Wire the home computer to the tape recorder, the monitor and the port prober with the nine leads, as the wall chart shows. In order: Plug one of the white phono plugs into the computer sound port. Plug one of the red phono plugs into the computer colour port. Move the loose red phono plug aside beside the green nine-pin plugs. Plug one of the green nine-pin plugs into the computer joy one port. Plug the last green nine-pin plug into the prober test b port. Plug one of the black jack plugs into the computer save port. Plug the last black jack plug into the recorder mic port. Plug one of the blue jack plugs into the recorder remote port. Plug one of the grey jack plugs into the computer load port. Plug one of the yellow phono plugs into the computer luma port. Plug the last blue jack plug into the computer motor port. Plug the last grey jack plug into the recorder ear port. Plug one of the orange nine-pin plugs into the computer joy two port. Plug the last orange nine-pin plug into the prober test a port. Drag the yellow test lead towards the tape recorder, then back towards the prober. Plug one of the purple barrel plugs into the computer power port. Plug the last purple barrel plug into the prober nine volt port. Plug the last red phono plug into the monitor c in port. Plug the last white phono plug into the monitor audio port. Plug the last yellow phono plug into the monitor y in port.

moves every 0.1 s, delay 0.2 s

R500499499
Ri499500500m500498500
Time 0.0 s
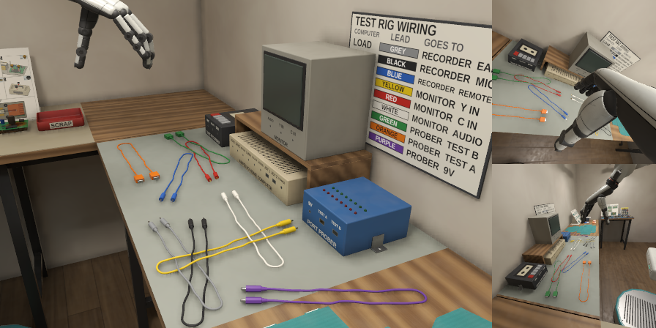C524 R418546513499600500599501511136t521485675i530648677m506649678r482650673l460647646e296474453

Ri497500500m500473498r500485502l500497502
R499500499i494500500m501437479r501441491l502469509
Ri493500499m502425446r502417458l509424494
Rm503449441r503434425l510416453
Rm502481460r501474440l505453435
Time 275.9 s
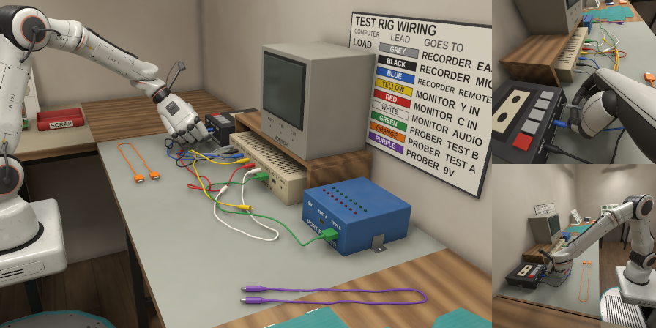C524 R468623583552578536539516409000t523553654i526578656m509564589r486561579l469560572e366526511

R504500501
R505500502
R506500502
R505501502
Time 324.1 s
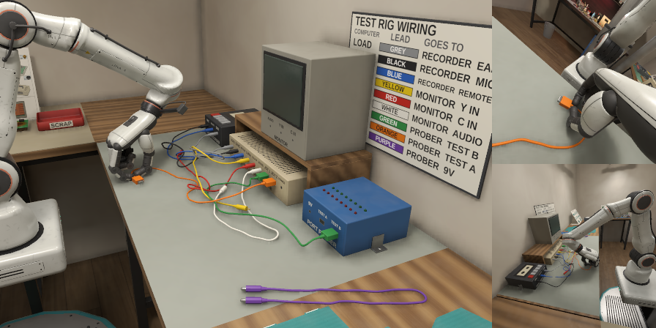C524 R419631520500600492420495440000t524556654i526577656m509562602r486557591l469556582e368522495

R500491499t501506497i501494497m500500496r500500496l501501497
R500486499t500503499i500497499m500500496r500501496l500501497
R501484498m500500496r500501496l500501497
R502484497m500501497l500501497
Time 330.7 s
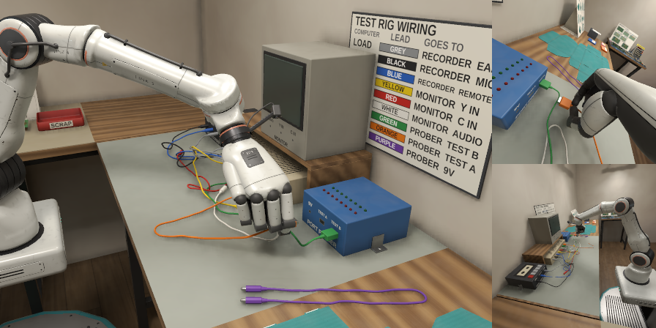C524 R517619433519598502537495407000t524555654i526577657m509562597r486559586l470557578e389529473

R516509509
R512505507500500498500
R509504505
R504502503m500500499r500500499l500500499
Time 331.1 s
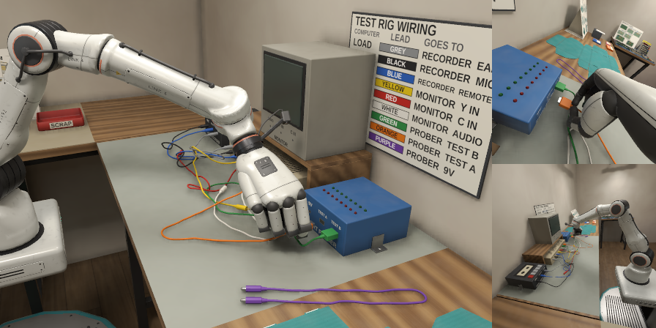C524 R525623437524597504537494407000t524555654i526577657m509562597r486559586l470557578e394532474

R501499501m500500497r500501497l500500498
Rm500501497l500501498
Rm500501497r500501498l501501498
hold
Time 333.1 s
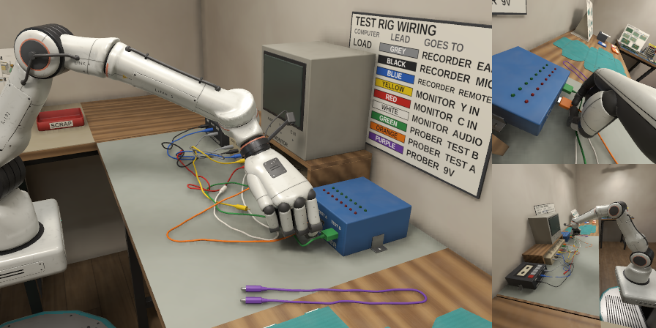C524 R528624438524597505541494409000t524555654i526577657m509563593r486560583l470558575e396534474

R500498500r499500499l500500499
R501499501
R501499501
R501497502
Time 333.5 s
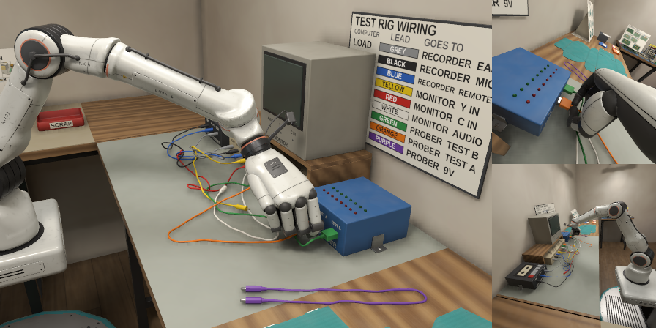C524 R529624438525597505542494410000t524556654i526577657m509563593r486560583l469558575e396534474

R501496502
R501496502t502504498i501496498l501500500
R501497502
R501497503t502505498i501495498
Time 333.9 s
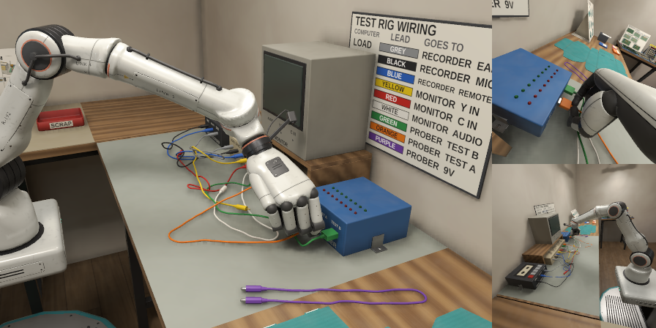C524 R530624439525597505542494410000t523556654i526576656m509563593r485559582l469558574e396534474

Rt502506497i501495497
R501498502500500500500i501494497
Rt502507497i501493497m500500499
Rr500501499
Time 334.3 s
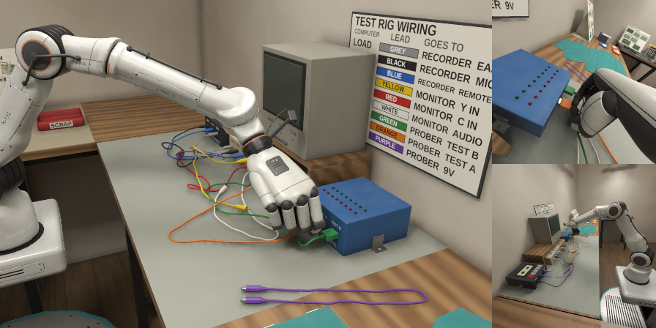C524 R530623439525597505542494409000t523556654i527576656m509563593r485559582l469558574e397534474

Rt503508496i502492496m500500498l500500499
Rt503509496m500500499
R502497504501502499500t503510495i502491495m500500501r500500501l501500501
R503495506501505498500i501490495m500500503
R505495507501505497500t503511494r500499502l501499502
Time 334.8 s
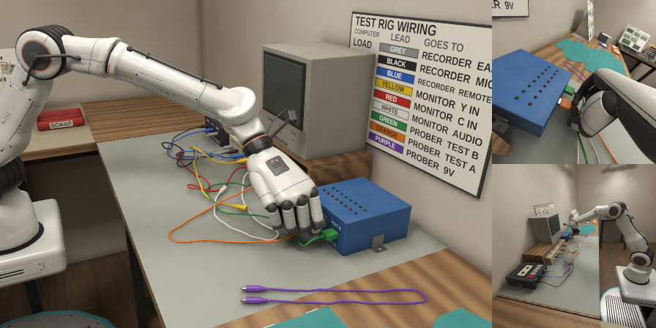C524 R530623439525597505542494409000t523556655i527576657m510563591r485560581l469558574e397534474

R506495507501505497500t504512494i502489494
R507496507501505497500i502488494
R507497507500506498500t504513493i502488493
R507497506500506498500t504514493i503487493
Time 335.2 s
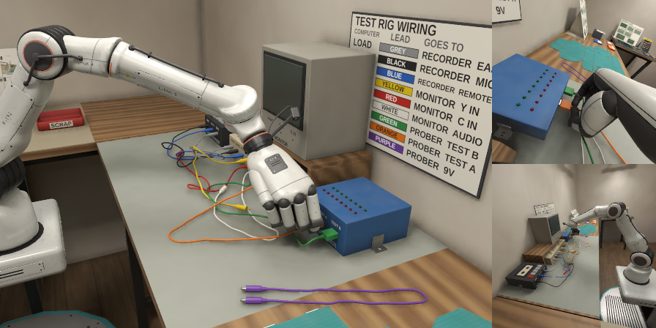C524 R531622440529596505533495406000t522556655i526576657m510563594r486559584l469557576e398535475

R508497507501505497500
Rt505515492i503485492r500501499l501501499
R510497506
Rt504516491i501484490m500500499
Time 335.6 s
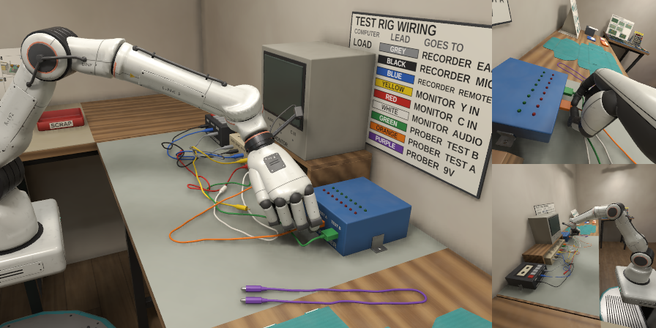C524 R531622440532595503525495403000t523556655i528576657m510563594r486559584l469557576e398536476

hold
Rt504518491i501483490m500500498r500500499l500500499
hold
R510497506t504518490i501483489r500500499
R506498504t505512493i502488493m499499503r500499502l501500502
R502498503t503501497i499499497m499499508r500500505l500499504
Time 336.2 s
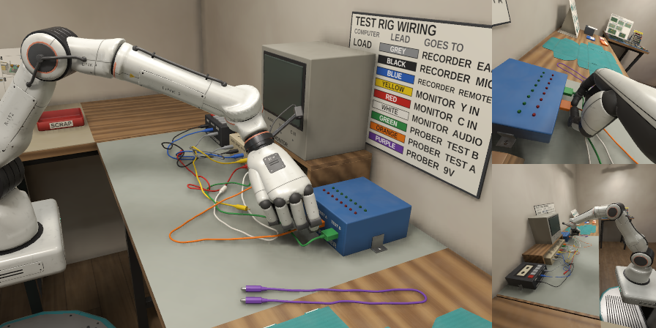C524 R531622440532595504525495403000t522557655i527576657m510563592r486560582l469558574e399536476

R499498501t501494499i497507499m500498511r500499505l501496506
R495499499t502492500i498508500m500500509l501498508
R495499498t502491502m500500503r500500503
Rt501496501m500501503r500500503l501500502
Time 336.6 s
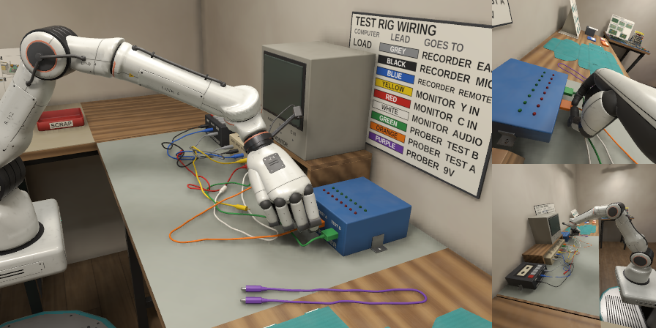C524 R531622441532595504526495404000t523554653i526581656m509561602r486559587l470555580e397534476

R498499500t500499500i499500500m500500502r500500503l500500501
Rt500501500i500499500r500500503
Rr500499502
Rr500499502
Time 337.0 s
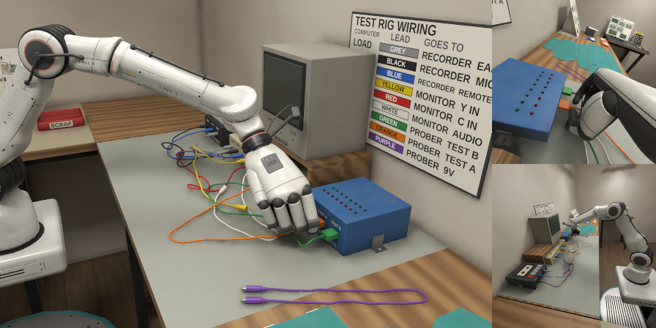C524 R530622440532595504526495404004t525548655i525585657m509562605r486559591l470555584e397534476

R499497500
R496490500r500499501
R492483501500501500500
R483478509500504501500
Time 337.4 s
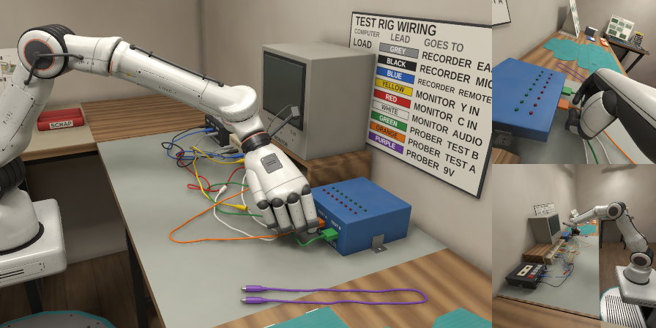C524 R529621440532595504526495404003t525549655i526584657m509561606r486557593l469555584e396534476

R476479520501509501500
R470481531502513502500
R466487537502516503500
R466492539502517503500
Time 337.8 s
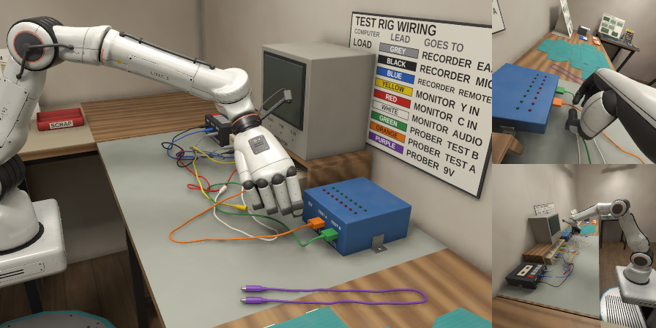C524 R520612447532595501514497401003t525549655i526584657m509561606r486557594l469555584e389529479

R466494540502517503500
R466495540502517504500
R466496541502518504500
R466498541503518504500
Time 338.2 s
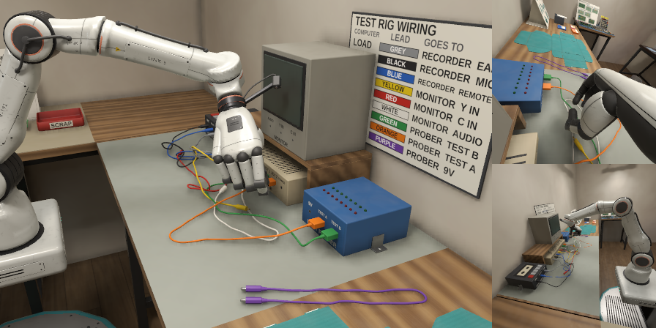C524 R505609464529596496489499401003t525549655i526584657m509561606r486557594l469555584e386528485

R467498540503517504500
R466499540503517504500
R466501540503518503500
R467502539503517503500
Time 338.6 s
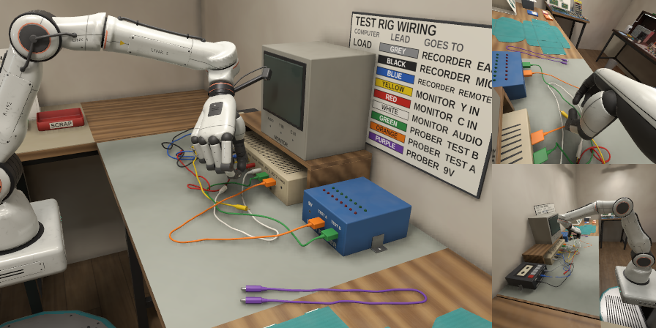C524 R491608481523597492463501407003t525549655i526584657m509561606r486557594l469555584e385528491

R466503540503517504500
R467505539503517504500
R467506539503518504500
R466506539503518504500
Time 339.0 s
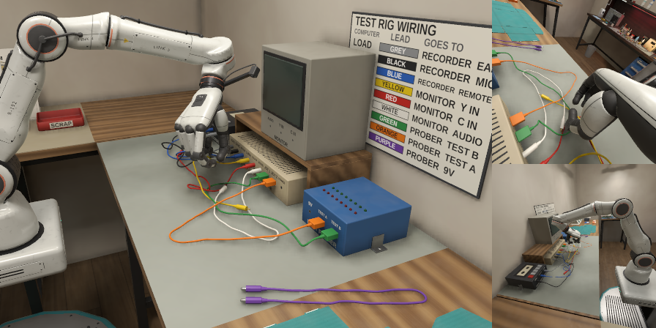C524 R478609496519598490444502417003t525549655i526584657m509561606r486557594l469555584e386529495

R467507539503517503500
R469509536502516503500
R473511531502515503500
R481513521503511503500
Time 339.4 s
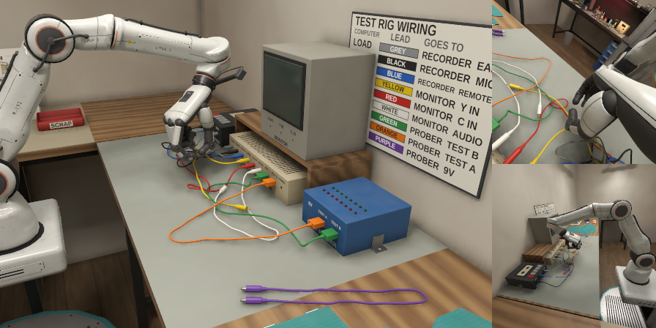C524 R462612515512599488422502437003t525549655i526584657m509561606r486557594l469555584e387531501

R488515511502507502500
R494515503502504501500
R499512498
R501506497
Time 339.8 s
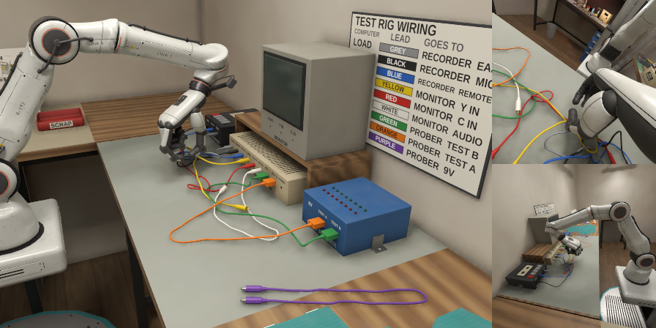C524 R457618521509599489415501447003t525549655i526584657m509561606r486557594l469555584e388532502

R500502499
Rt499501500
R499499499
hold
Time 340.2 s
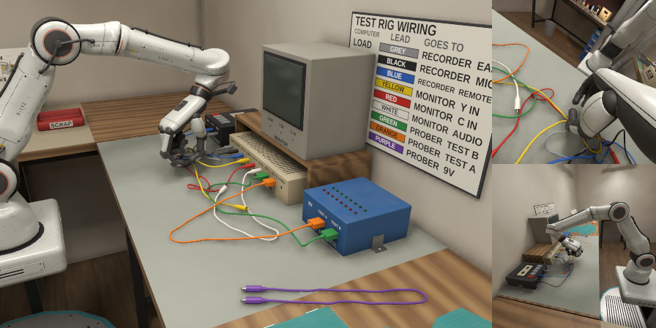C524 R457620521508599490415501447002t524549655i526584657m509561606r486557594l469555584e388532502

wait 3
R500499498
Rt500499500
hold
Rt500499499
hold
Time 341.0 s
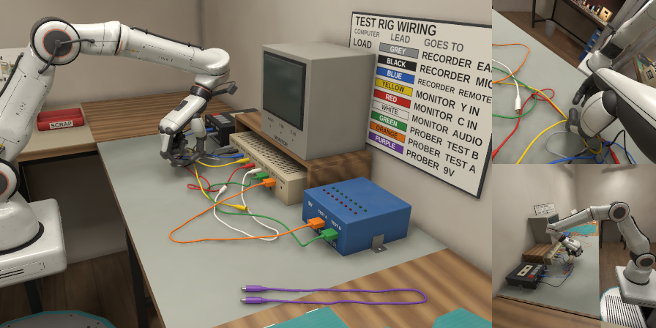C524 R457620520508599490415501447002t524549655i526584657m509561606r486557594l469555584e389532502

R500500499
R503501499502504497500
R508502499503507493500
R510504498504509492500t500500501
R511506499504509492500
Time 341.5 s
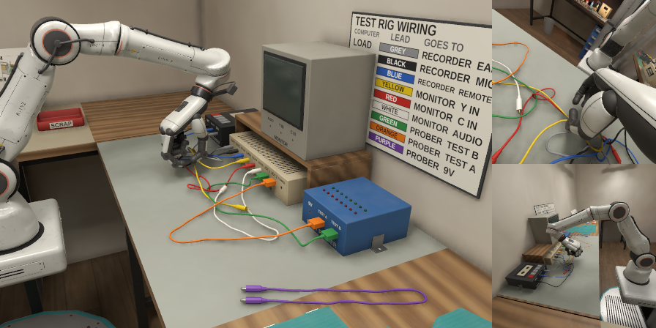C524 R459621520512599491413507452002t524549654i526584657m509561606r486557594l469555584e388532501

R507509498503505495500
R503510497
R501509497
R501506498
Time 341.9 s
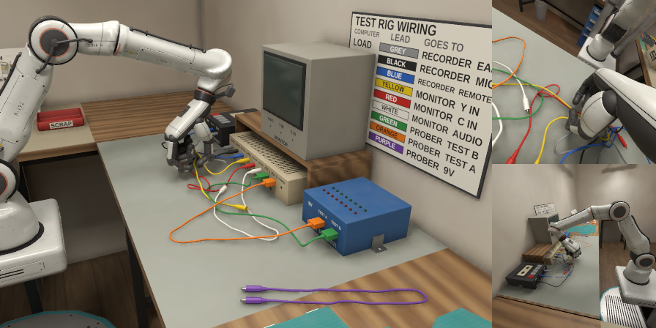C524 R463625520519598493410515459002t524549655i526584657m509561606r486557594l469555584e389532500

R500503498
hold
hold
hold
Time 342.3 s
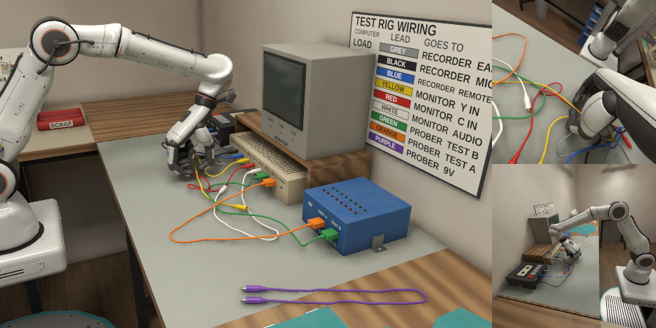C524 R464627519519598493410515459002t524549655i526584657m509561606r486557594l469555584e389532500

hold
Rt500505500i500495500
hold
Rt500504500i500494500
Rt500503500i501494500
Rt500503500i501494499
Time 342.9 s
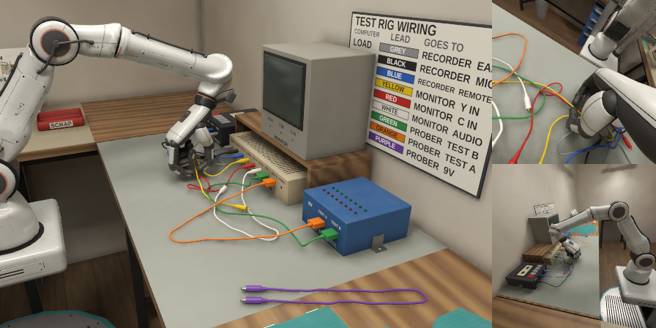C524 R464627519519598494410515459000t524554655i526580657m509561605r486557594l469555584e389532500

Rt500504500i501494499
Rt500504500i501494499
Rt500505499i500498499
Rt502510495i502490494m500500498r500500498l501501499
